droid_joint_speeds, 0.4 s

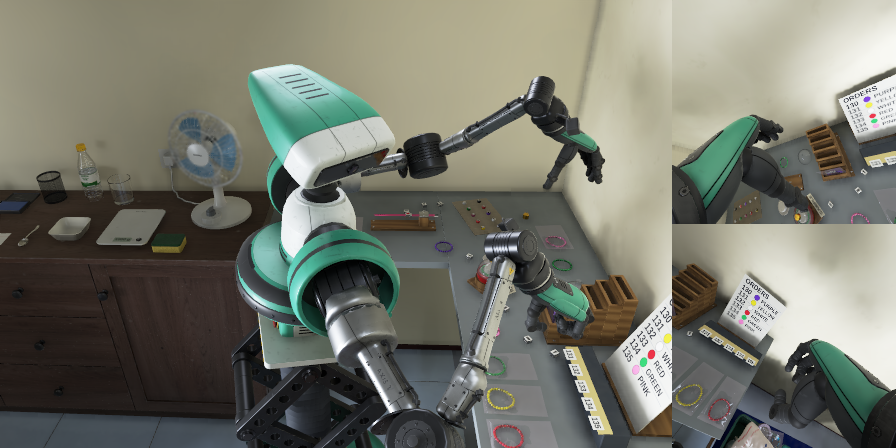R joints 23 72 12 137 66 -103 52, 389 -320 317, 1 1 -100, 97 -26 0, 17, tips 17 24 106, 17 69 108, 6 43 74, -10 40 66, -21 39 60. L joints 95 4 -47 70 39 -107 43, 587 -2 430, 0 0 -100, -100 0 0, 96, tips 15 12 123, 20 -106 124, 4 -99 126, -12 -102 122, -28 -103 103. Torso joints 279. Base. Camera -112 -980 1022, 15 83 -53, 98 -19 -3

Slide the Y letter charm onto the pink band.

[0.00, 0.00, 0.00, 0.00, 0.00, 0.00, 0.00, 0.82, 0.000, 0.000, 0.000, 0.000, 0.000, 0.000, 0.000, 0.000, 0.000, 0.000, 0.000, 0.000, 0.000, 0.000, 0.000, 0.00, 0.00, 0.00, 0.00, 0.00, 0.00, 0.00, 0.25, 0.000, 0.000, 0.000, -0.007, 0.000, -0.001, 0.006, 0.088, -0.105, 0.006, 0.117, -0.129, 0.013, 0.139, -0.108, 0.000, 0.000, 0.000, 0.000]
